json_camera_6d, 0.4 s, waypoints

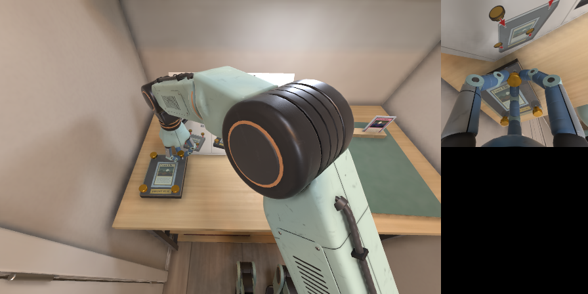R -145 24 635, 0 61 79, 52 67 -53, 20, tips 0 -19 146, 16 8 145, -14 8 146. Base. Camera 571, 0 -62 -79
{"arm": {"position": [-0.145, 0.024, 0.635], "rotation": [0.857, -0.409, 0.313, 0.515, 0.675, -0.528], "gripper": 0.020, "thumb": [0.000, -0.019, 0.146], "index": [0.016, 0.008, 0.145], "middle": [-0.014, 0.008, 0.146]}, "base": [0.000, 0.000, 0.000]}

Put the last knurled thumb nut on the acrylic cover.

{"arm": {"position": [-0.144, 0.029, 0.641], "rotation": [0.857, -0.407, 0.317, 0.516, 0.670, -0.534], "gripper": 0.005, "thumb": [0.000, -0.010, 0.142], "index": [0.007, 0.001, 0.140], "middle": [-0.005, 0.003, 0.141]}, "base": [0.000, 0.000, 0.000]}
